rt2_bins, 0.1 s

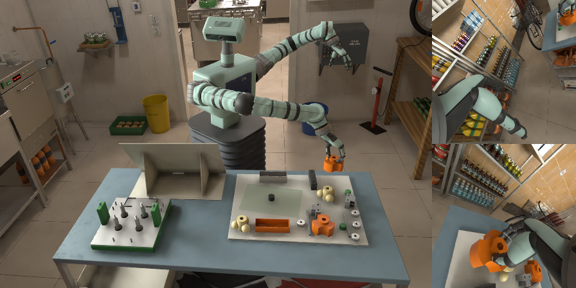R 641 -24 143, 0 0 -100, 100 1 0, 29, tips 13 19 104, 20 61 105, 5 60 105. L 360 472 329, 0 0 -100, -100 0 0, 81, tips 13 10 103, 18 -89 104, 3 -89 105. Base. Camera 1222 -1166 1003, -64 56 -53, 69 72 -9

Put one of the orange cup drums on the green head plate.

0 128 128 128 128 128 128 211 128 128 128 128 128 128 128 128 128 128 128 128 128 128 128 0 128 128 128 128 128 128 128 128 128 128 128 128
